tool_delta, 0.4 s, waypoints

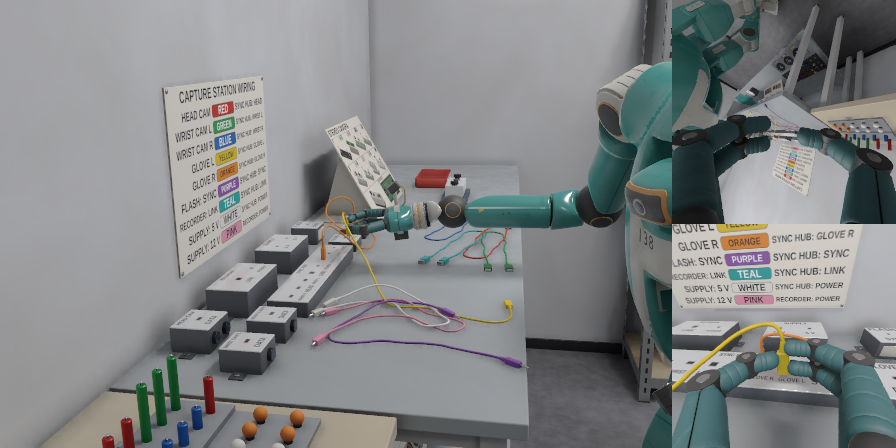R 11 377 1518, -98 14 12, 11 -2 99, 6, tips 0 -13 129, 12 8 131, -12 11 131. L 289 275 536, -12 66 74, -89 25 -37, 25, tips 0 22 129, 12 -21 130, -12 -21 130. Base. Camera 1275, -1 24 97, 100 3 0

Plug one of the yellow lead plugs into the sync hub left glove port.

R487514543490514503494t500519487i500484488m500480486 L500500500t500500500i500500500m500499500 B500500500
